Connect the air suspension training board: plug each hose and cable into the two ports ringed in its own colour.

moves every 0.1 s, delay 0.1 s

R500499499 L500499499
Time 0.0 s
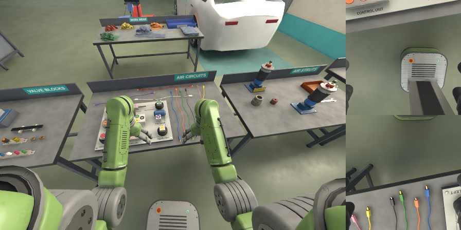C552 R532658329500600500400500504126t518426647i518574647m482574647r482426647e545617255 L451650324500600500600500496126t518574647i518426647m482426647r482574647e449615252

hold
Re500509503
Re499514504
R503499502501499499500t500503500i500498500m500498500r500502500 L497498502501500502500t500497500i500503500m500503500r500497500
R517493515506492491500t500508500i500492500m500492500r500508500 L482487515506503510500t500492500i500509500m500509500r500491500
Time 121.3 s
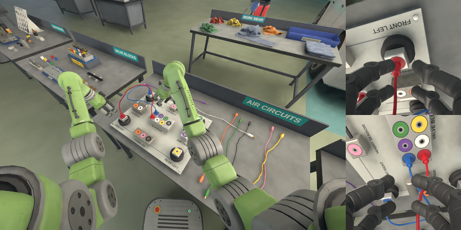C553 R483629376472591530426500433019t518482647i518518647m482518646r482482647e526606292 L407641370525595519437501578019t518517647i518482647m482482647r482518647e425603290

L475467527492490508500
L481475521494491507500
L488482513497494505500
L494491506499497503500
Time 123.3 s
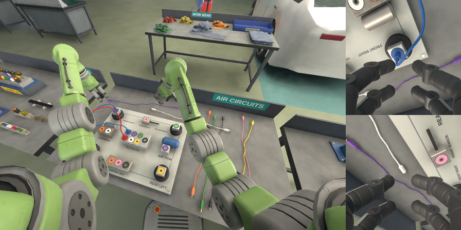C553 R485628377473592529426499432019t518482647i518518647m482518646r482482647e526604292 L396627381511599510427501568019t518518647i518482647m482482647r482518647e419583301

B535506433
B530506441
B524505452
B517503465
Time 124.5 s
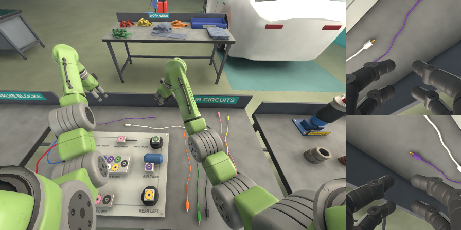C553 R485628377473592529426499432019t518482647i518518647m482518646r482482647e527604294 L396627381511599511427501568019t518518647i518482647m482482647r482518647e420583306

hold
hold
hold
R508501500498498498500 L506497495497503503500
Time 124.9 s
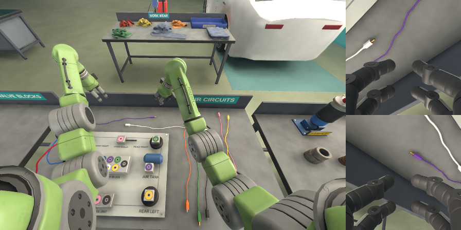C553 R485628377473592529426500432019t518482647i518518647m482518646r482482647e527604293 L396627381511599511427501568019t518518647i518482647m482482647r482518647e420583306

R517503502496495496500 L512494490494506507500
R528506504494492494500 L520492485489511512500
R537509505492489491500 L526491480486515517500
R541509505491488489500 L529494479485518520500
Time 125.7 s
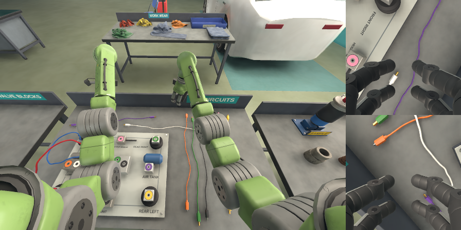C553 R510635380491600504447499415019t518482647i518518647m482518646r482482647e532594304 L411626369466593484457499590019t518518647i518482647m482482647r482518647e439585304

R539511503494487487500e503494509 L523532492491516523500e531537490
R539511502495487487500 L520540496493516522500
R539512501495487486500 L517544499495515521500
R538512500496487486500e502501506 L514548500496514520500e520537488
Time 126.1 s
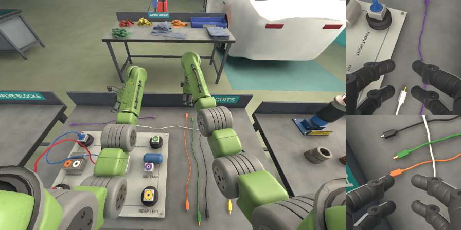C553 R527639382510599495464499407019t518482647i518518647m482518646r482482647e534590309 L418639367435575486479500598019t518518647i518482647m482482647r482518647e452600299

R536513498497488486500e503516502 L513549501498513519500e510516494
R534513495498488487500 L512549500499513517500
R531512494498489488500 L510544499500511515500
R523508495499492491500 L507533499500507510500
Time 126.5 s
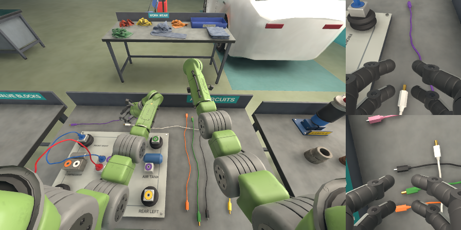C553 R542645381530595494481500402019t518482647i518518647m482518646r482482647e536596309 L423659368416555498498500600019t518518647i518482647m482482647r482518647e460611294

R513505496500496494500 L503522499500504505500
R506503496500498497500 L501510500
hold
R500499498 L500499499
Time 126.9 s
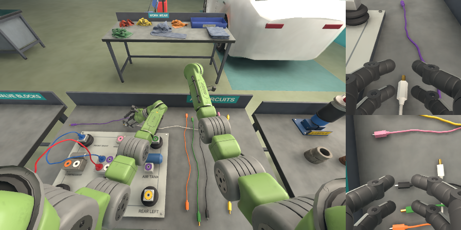C553 R547647380537593495487500401019t518482647i518518647m482518646r482482647e536601307 L424667368412548502503501600019t518518647i518482647m482482647r482518647e462616294

hold
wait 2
L499499498
L498499498
hold
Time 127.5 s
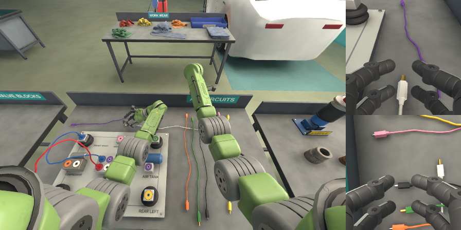C553 R547647380537593495487500401019t518482647i518518647m482518646r482482647e536602307 L424667368413549502503500600019t518518647i518482647m482482647r482518647e462616294

L500499499
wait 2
L501501498501501503500
L503503498501503505500
L504504497500503506500
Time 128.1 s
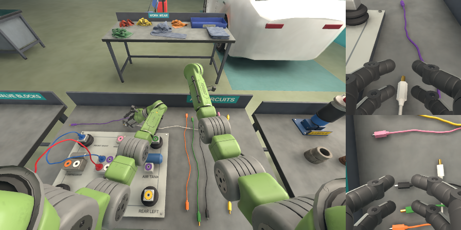C553 R547647380537593495487500401019t518482647i518518647m482518646r482482647e536602307 L424667368412547503503500600019t518518647i518482647m482482647r482518647e462616293

L504505498500503506500
L503509498501503505500
L501513498501502503500
L500512498
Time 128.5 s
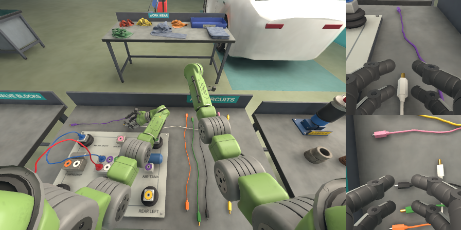C553 R547647380537593495487500401019t518482647i518518647m482518646r482482647e536602308 L426670368409540507508500600019t518518647i518482647m482482647r482518647e464618293

L500509499e502503505
Re500499502 L500505499500500500500e501504503
hold
hold
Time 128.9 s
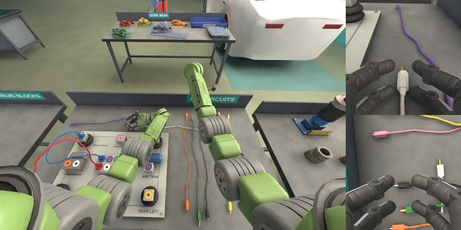C553 R547646380537593495487500401019t518482647i518518647m482518646r482482647e536601308 L426673368408539508508500600019t518518647i518482647m482482647r482518647e464619294

hold
Lm500502500r500485496
Lm500520494r500482495
Lr500482495
Lr500491498
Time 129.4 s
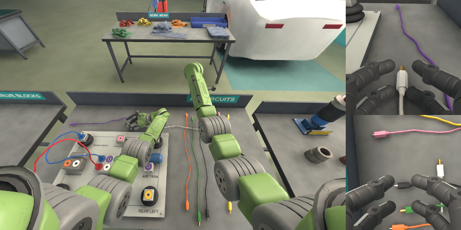C553 R547646380537593495487500401019t518482647i518518647m482518646r482482647e536601308 L426673368408539508508500600019t518518647i518482647m482484647r482508645e464619294

Lr500487495
Lr500483492
Lr500479489
Lr500477487
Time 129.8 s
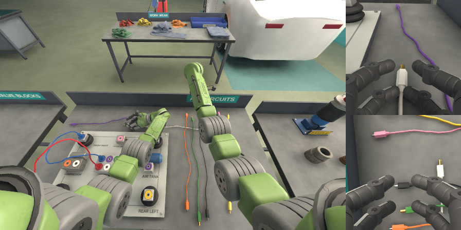C553 R547646380537593495487500401019t518482647i518518647m482518646r482482647e536601308 L426673368408539508508500600019t518517647i518482647m482488646r482508646e464619294

hold
hold
R501504495500499496500 L503490498500500499500
R503510489499498490500 L507481498500499496500
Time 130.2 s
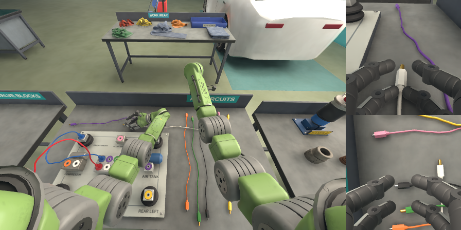C553 R547646380537593495487500401019t518482647i518518647m482518646r482482647e536601308 L426673368408539508508499600019t518517647i518482647m482487647r482507645e464619294

R506518479498496483500 L511479498500497487500
R507523471498495477500 L510483497499496477500r500498498
R506526464499495473500 L501485497499494471500r500497496
R503524462499495471500 L492486498499493470500r500496495
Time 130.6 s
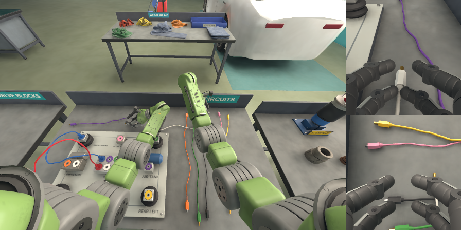C553 R550653373556582495492500400019t518482647i518518647m482518646r482482647e532611301 L430667367416555505505499600019t518517647i518482647m482487647r482504644e463616291

R498522465499497472500 L494487499500492471500r500491494
R494521471499498475500 L501489499501491475500r500486493
R494519482499499483500 L505492499501492482500r500482492
R498518491500500492500 L505495500500495488500
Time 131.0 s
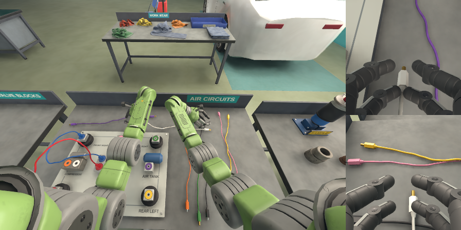C553 R551662360584555498497500400019t518482647i518518647m482518646r482482647e527624289 L429663367445583497494499600019t518517647i518482647m482490646r482508643e455609292

R500510497 L503496500500497494500
hold
hold
hold
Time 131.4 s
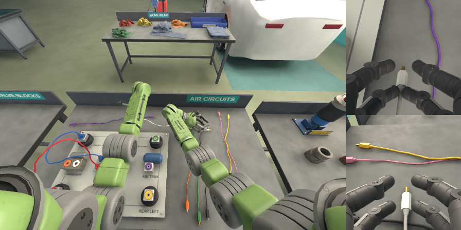C553 R550667357588548498497501400019t518482647i518518647m482518646r482482647e525625288 L431662367454589495489500599019t518517647i518482647m482488647r482506644e453607292

hold
hold
L501501498
hold
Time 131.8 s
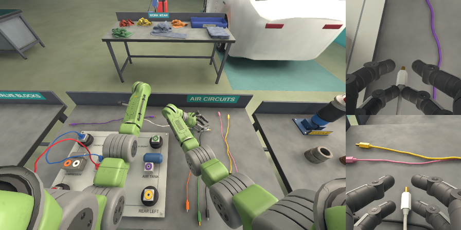C553 R550666357587549498497500400019t518482647i518518647m482518646r482482647e525625288 L431662367454589495488500599019t518517647i518482647m482488647r482505644e453607293

hold
hold
R502503497499503500500 L500499499
R503507496499505500500
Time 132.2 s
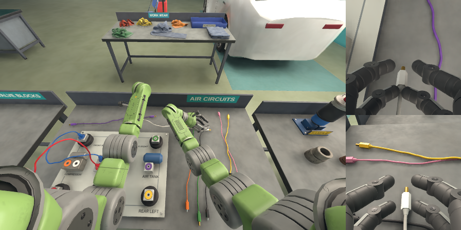C553 R550667357587549498497500400019t518482647i518518647m482518646r482482647e525625288 L431662366454589495489500599019t518517647i518482647m482488647r482505644e453607292

R503511497500505500500
R502514498
R501512498
R500508498
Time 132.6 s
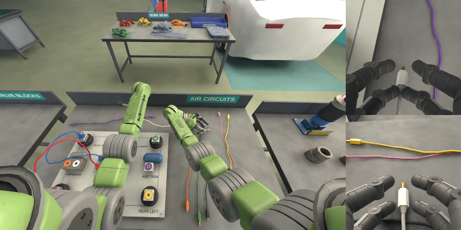C553 R551672356587548492491500400019t518482647i518518647m482518646r482482647e525623291 L431662366454589495489500599019t518517647i518482647m482488647r482505644e453607292

R500504499
R500501499500500500500
hold
hold
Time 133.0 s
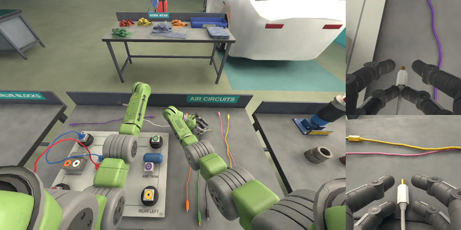C553 R551673356587548492491500400019t518482647i518518647m482518646r482482647e525623292 L431662367454589495489500599019t518517647i518482647m482488647r482505644e453607293

Rm500490500r500509500
Rm500481495r500519495
Rm500483495r500518495
Rm500488495r500514495
Rm500489496r500511496
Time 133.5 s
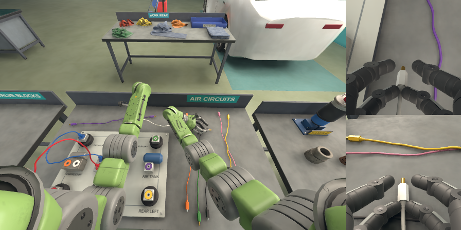C553 R551673356587548492491500400019t518482647i518518647m482509646r482490646e525622292 L431662367454589495489500599019t518517647i518482647m482488647r482505644e453607293

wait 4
R501496501500498501500 L500498502
R501491504500496503500 L500498506
R500488509500494504500 L500497508
R499488512500493504500 L499496509
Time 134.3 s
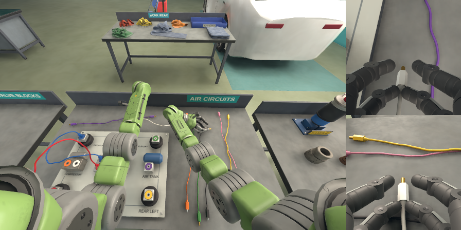C553 R551671358586551496495500400019t518482647i518518647m482509646r482490647e525624291 L431662368454589494488500599019t518517647i518482647m482488647r482505644e453606294

R498488515500493504500 L499497510
R498490518500492504500 L499497512
R497492522500491505500 L499497512
R497494523500491505500 L499496513
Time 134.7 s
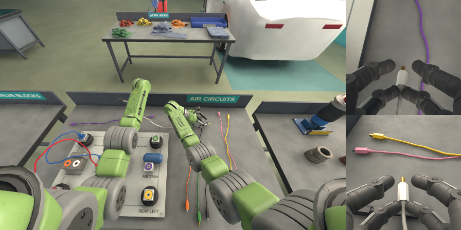C553 R550667366583556505506499400019t518482647i518518647m482509646r482490647e526623291 L430661373454589494488500599019t518517647i518482647m482488647r482505644e453604299

R497495525500491505500 L499497513
R497497526500491505500 L499496513
R497497527500491505500 L499496512
R497498526499491505500 L499496511
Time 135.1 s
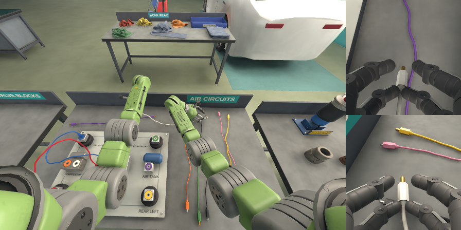C553 R548666377578562514519499402019t518482647i518518647m482509646r482490647e526620295 L429660379454589494488500599019t518517647i518482647m482488647r482505644e453600304

R497498525499492505500 L499497510
R497499523499493505500 L499497510
R497499520500494504500 L499497508
R497499517500495503500 L500497506
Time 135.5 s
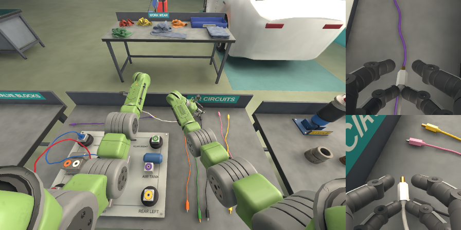C553 R546666388571567521529499404019t518482647i518518647m482509646r482490647e526613301 L429659384454589494488500599019t518517647i518482647m482488647r482505644e453597309

R499499509500497502500
Re500494504 L500498500e500506502
hold
hold
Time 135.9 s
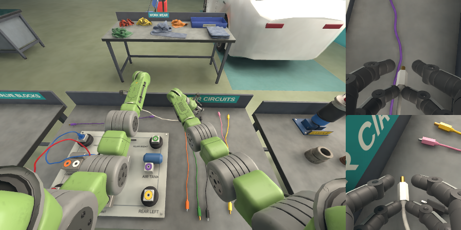C553 R546666392569568524533500405019t518482647i518518647m482509646r482490647e526609304 L428659385454589495489500599019t518517647i518482647m482488647r482505644e453596311

hold
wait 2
R499496492499499505500 L502496497500501499500
R497492484497499510500 L504492496501503497500
R493487474494500517500 L508485493501506494500
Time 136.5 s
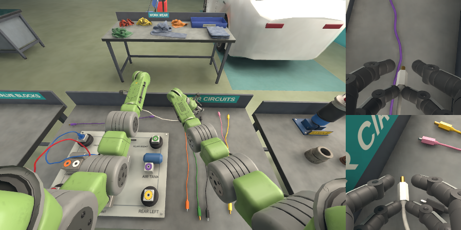C553 R545666391567570524533500406019t518482647i518518647m482509646r482490647e527611302 L429658385455589495489500599019t518517647i518482647m482488647r482505644e453597311

R489484467491502523500e514511485 L511479491501509492500
R484484466490503527500e515505491 L513475490500510490500
R482487469490505528500 L513476491499511490500
R481490473491507527500 L512479493499509491500
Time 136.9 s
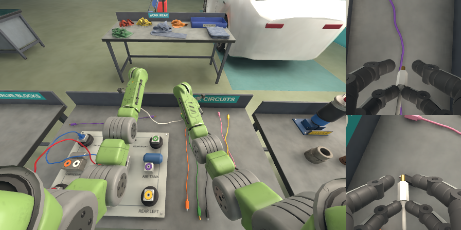C553 R540662379543589515532501405019t518482647i518518647m482509646r482490647e532618295 L433652383464593501501499600019t518517647i518482647m482488647r482505644e452598305

R482494476492508524500 L510486494499507493500
R486495483494506518500 L506491496499504496500
R491497488496504512500 L503495498500502498500
R495498494
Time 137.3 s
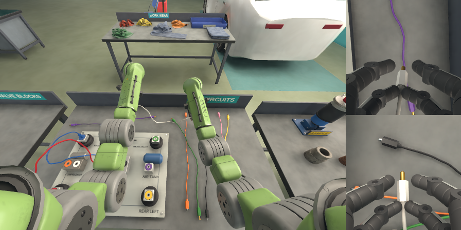C553 R532660369513599504523501403019t518482647i518518647m482509646r482490646e537616293 L437646381474597503511500599019t518517647i518482647m482488647r482505644e451597302

R498499497
R499498499499500501500
R500499499
hold
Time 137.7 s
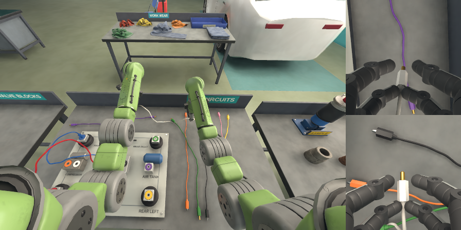C553 R530659368508600502522500402019t518482647i518518647m482509646r482490646e538616293 L437645381475597503512500599019t518517647i518482647m482488647r482505644e451597302

hold
hold
hold
L501498498
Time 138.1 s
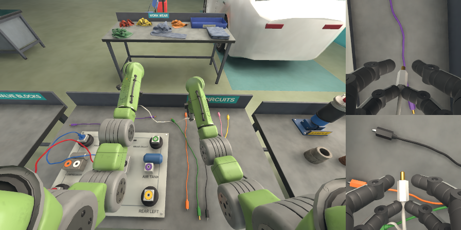C553 R530659368507600501522500402019t518482647i518518647m482509646r482490646e538615293 L437645381475597503512500599019t518517647i518482647m482488647r482505644e451597302

hold
hold
hold
R500497499 L500498499
R500491499e500492501 L500492499e500495503
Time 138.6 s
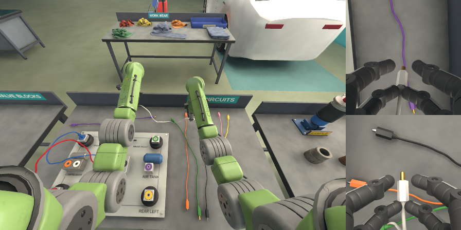C553 R530659368507600501522500402019t518482647i518518647m482509646r482490646e538615293 L437645381475597503512500599019t518517647i518482647m482488647r482505644e451597302

R500483499e500484501 L500483498e500487503
R501476498e500478501 L500475498e500479503
R501472498e500476502 L500472498e500475503
R501474498e500476502 L500474498e500475503
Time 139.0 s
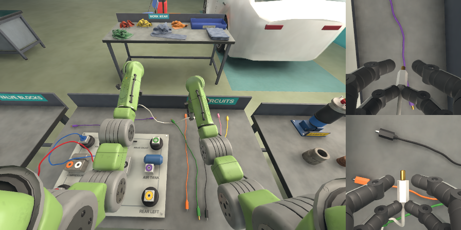C553 R530658368507600501522500402019t518482647i518518647m482508646r482490646e538615293 L437644381475597503512500599019t518517647i518482647m482488647r482505644e451597302

R500477499e500477502 L501477499e500476503
R500479499e500478501 L501479499e500478503
R500477499e500477502 L500478499e500478503
R500478499e500478501 L500478499e500478503
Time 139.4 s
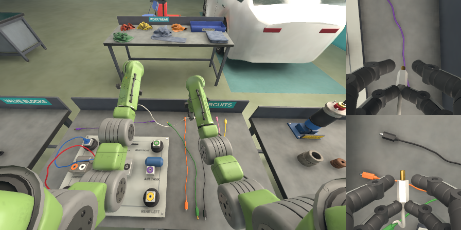C553 R530657368507600501522500402019t518482647i518518647m482508646r482490646e538614293 L437643381475597503512500599019t518517647i518482647m482488647r482505644e451596302

R500482499e500480501 L500481498e500480502
R501490498e500488501 L501490498e500487502
R501496498e500494500
Re500498501
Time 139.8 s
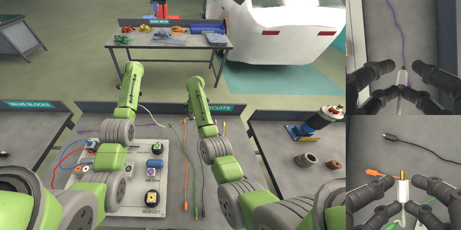C553 R530658368508600501522500402019t518482647i518518647m482508646r482490646e538615293 L437644381475597504512499599019t518517647i518482647m482488647r482505644e451597302

hold
hold
hold
L500498498 B499501500
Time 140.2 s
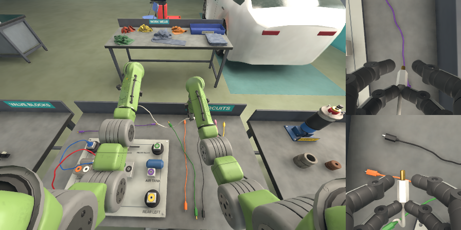C553 R530659368508600501522499402019t518482647i518518647m482508646r482490646e538615293 L437645381475597503512500599019t518517647i518482647m482488647r482505644e451597302

B495506503
B489515506
B481524510
L495499496500500499500 B474533514
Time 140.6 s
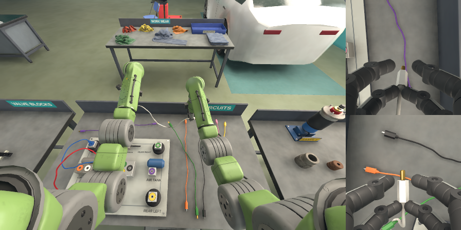C553 R529660367507600501522499402019t518482647i518518647m482508646r482490646e536615292 L436645380474596503512500599019t518517647i518482647m482488647r482505644e449597301

R494496496501500499500 B468539517
B464546520
B461550521
B459552522
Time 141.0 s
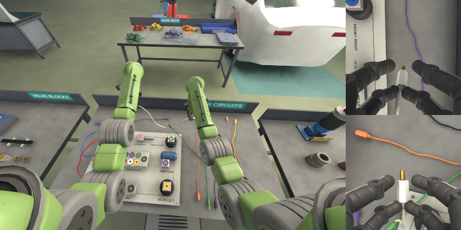C553 R530659367508600502522500402019t518482647i518518647m482508646r482490646e538615292 L437645380475597503512500599019t518517647i518482647m482488647r482505644e450597301

R501500499 B457553523
B457553523
B458552522
B461548521
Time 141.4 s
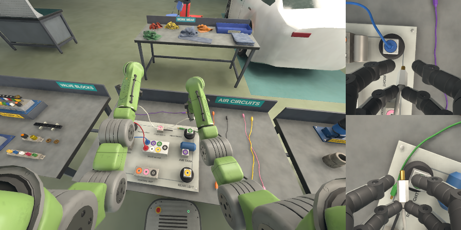C553 R530659368508600501521500402019t518482647i518518647m482508646r482490646e538615292 L437645381475597503512500599019t518517647i518482647m482488647r482505644e451597302

B464544520
R502500500 B470538517
B476531513
B483523509
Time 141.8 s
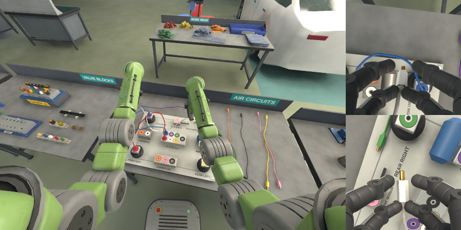C552 R531659368508600502522500402019t518482647i518518647m482508646r482490646e540615294 L438645381475597503512500599019t518517647i518482647m482488647r482505644e452597303

B489514506
hold
hold
L503498499
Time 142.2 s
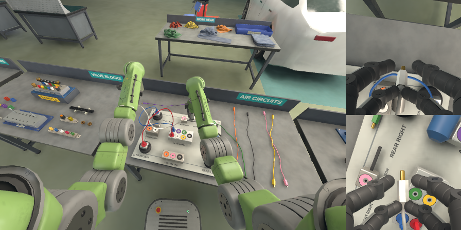C552 R531659369508600502522500402019t518482647i518518647m482508646r482490646e540615294 L438645382475597503512500599019t518517647i518482647m482488647r482505644e453597303

hold
hold
hold
hold
